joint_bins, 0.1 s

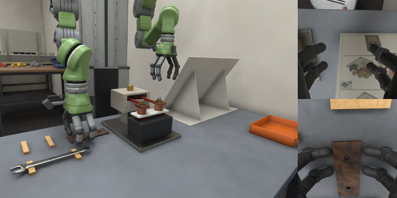R joints 1 -30 51 66 147 106 -47, 394 -205 0, 0 0 -100, -98 -22 0, 46, tips 19 -31 130, 18 31 131, -18 31 131, -18 -31 131. L joints -6 -61 58 114 121 147 48, 258 179 169, 0 0 -100, -20 98 0, 71, tips 18 44 147, 18 -43 146, -18 -44 147, -18 44 146. Torso joints 825. Base. Camera 948 -262 271, -86 45 -25, 46 89 5

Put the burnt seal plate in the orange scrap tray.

128 128 128 128 128 128 128 84 128 131 128 128 124 128 128 124 128 128 132 128 128 128 128 128 128 128 128 146 128 128 128 128 128 128 128 128 128 128 128 128 128 128 128 128
